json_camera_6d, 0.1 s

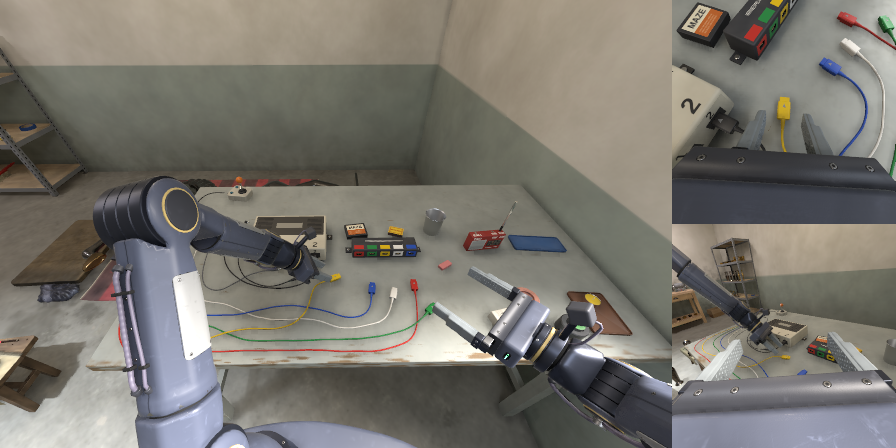R 223 122 483, -65 -45 61, 76 -43 49, 110. L -36 143 804, 60 39 70, 40 61 -68, 45. Camera 701, 0 -74 -67
{"right": {"position": [0.223, 0.122, 0.483], "rotation": [-0.036, -0.782, -0.622, 0.757, -0.428, 0.494], "gripper": 0.110}, "left": {"position": [-0.036, 0.143, 0.804], "rotation": [0.694, -0.687, -0.216, 0.396, 0.614, -0.683], "gripper": 0.045}}

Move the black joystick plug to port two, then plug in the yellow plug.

{"right": {"position": [0.223, 0.122, 0.483], "rotation": [-0.037, -0.782, -0.623, 0.757, -0.428, 0.493], "gripper": 0.110}, "left": {"position": [-0.030, 0.148, 0.812], "rotation": [0.693, -0.688, -0.215, 0.398, 0.614, -0.682], "gripper": 0.045}}
